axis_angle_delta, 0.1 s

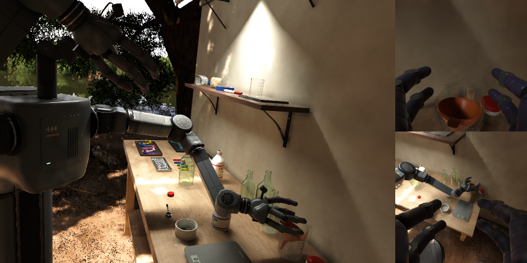R 491 -72 1499, 34 71 -61, 92 -38 7, 65, tips 22 -44 175, 22 39 175, -22 39 175, -22 -39 175. L 884 402 1041, 94 33 -6, 33 -95 0, 111, tips 22 65 176, 22 -65 176, -22 -64 176, -22 64 176. Camera 918 -629 1537, -41 89 -22, 89 44 11

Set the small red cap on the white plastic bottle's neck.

right gripper: 7.4; thumb: 0.0 -0.3 0.1; index: 0.0 0.7 0.1; middle: 0.0 0.7 0.1; ring: 0.0 -0.7 0.1
left position: 0.0 0.0 0.0; gripper: 11.1; thumb: 0.0 0.1 0.0; index: 0.0 0.0 0.0; middle: 0.0 0.0 0.0; ring: 0.0 0.0 0.0
